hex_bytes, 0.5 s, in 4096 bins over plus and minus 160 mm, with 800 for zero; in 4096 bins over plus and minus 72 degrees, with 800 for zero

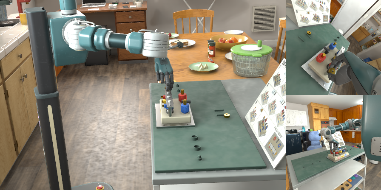R 82 631 1702, 1 100 0, 18 -1 -98, 15, tips 15 30 124, 23 59 125, 6 61 126, -10 43 55, -22 42 51. Base. Camera 1548, -2 36 93, 100 5 0

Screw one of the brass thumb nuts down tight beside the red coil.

7FD8007FC803802801D467F06CA86981888F83380689D83B800800800800800800800800800
